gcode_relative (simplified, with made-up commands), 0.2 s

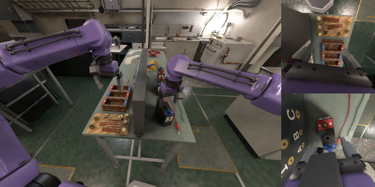R 498 -50 143, 0 0 -100, 43 -90 0, 82. L 454 233 239, 0 0 -100, 0 100 0, 94. Base. Head 12 41. Camera 132 18 510, 74 16 -65, 21 -98 0

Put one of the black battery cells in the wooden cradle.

T1 G91 G1 X4.7 Y2.5 Z-22.4
